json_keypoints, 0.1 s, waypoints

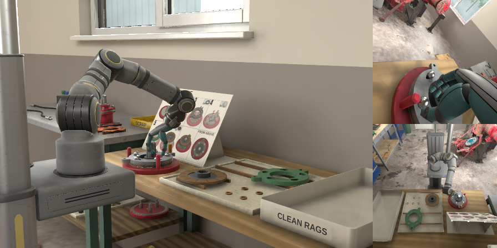R 461 194 72, 0 0 -100, -43 90 0, 29, tips 12 19 104, 20 60 105, 6 60 105. Base. Camera -529 -1175 460, 63 76 -17, 77 -64 0
{"arm": {"points": [460.1, 194.3, 191.6, 471.3, 172.2, 71.6, 450.1, 216.3, 71.5], "thumb": [12.3, 18.5, 104.3], "index": [20.1, 60.0, 105.3], "middle": [5.6, 60.1, 105.1]}, "base": [0.0, 0.0, 0.000]}

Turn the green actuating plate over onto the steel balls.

{"arm": {"points": [464.7, 180.3, 231.0, 476.0, 157.5, 111.1, 454.0, 203.0, 111.0], "thumb": [12.4, 17.8, 104.4], "index": [20.0, 60.2, 105.3], "middle": [5.6, 61.6, 105.0]}, "base": [0.1, -0.4, 0.001]}
